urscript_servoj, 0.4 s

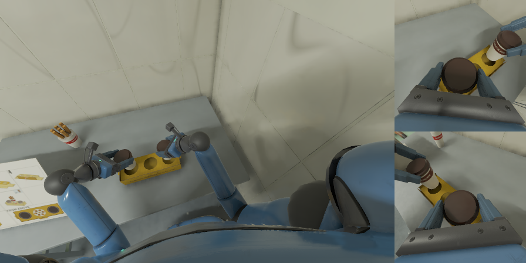R joints -24 2 128 23 -84 157, 470 54 1019, 44 62 -64, 81 -58 0, 76. L joints 28 -4 134 46 -101 134, 458 235 1017, 59 -49 -64, -64 -77 0, 75. Torso joints 686. Base. Camera 102 -16 1602, 58 -13 -81, -22 -98 0
servoj([-0.4242, 0.0377, 2.2274, 0.3964, -1.4738, 2.7405]) # right
rq_move(50) # right
servoj([0.4815, -0.0728, 2.3412, 0.8056, -1.7598, 2.3345]) # left
rq_move(51) # left
set_torso([0.686])
set_base([0.000, 0.000, 0.0000])

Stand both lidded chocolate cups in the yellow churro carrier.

servoj([-0.4213, 0.0214, 2.2153, 0.3999, -1.4471, 2.7270]) # right
rq_move(57) # right
servoj([0.4848, -0.0898, 2.3289, 0.8043, -1.7394, 2.3103]) # left
rq_move(57) # left
